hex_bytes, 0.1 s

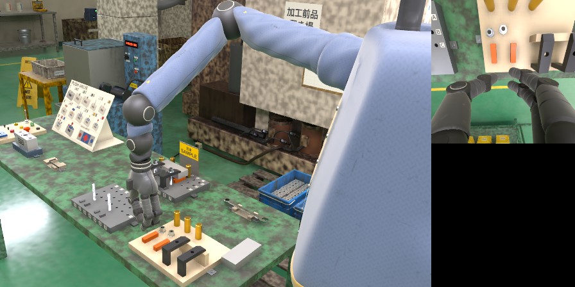R -198 719 1098, 1 100 -1, 66 -2 -75, 20, tips 0 -22 177, 15 21 178, -15 21 178. Base. Camera 825, 1 38 92, 100 -4 0

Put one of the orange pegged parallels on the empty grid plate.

8907B98B68078157C3DD9800800800800800800800800800800800800
